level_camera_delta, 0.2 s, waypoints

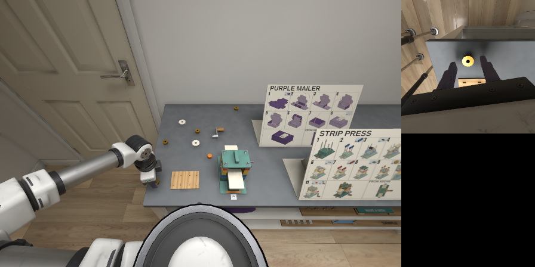R -191 631 283, 0 100 0, -22 0 97, 50. Base. Head 0 50. Camera 670, 0 77 64, 100 0 0

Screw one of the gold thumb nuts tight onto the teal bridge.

R501519500500500500500 B500500500
